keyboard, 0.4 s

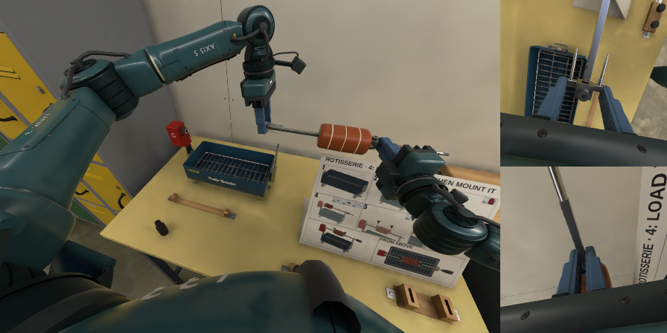R 312 258 339, 8 1 100, 0 100 -1, 8. L 39 255 428, 14 99 -6, -31 -1 -95, 43. Base. Head 18 44. Camera 594, 0 69 72, 100 0 0

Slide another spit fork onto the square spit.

R> x8 L> d9 f1 s3 x9
